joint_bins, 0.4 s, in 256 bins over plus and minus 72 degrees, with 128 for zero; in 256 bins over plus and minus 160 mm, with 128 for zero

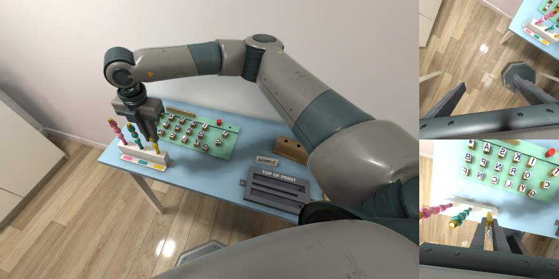R joints 85 13 -86 102 -94 94 -58, 539 34 170, 0 0 -100, -54 -84 0, 16. L joints 116 77 -85 118 -70 114 -135, 424 458 389, 0 0 -100, 0 -100 0, 128. Torso joints 839. Base. Camera 126 -23 648, 56 -21 -80, -35 -94 0

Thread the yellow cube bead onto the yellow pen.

128 128 128 128 128 128 128 20 128 128 128 128 128 128 128 255 128 128 128 128
